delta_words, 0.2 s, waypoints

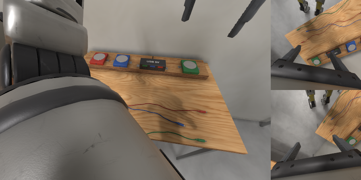R 354 32 19, 0 100 0, -60 0 80, 110. L 161 86 259, 0 100 1, -66 -1 75, 98. Base. Head 53 52. Camera 509, 0 79 62, 100 0 0

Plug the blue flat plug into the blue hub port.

R right 0 L left 30 down 29 away 24 tipaway 2 ccw 8 close 6 B500500500
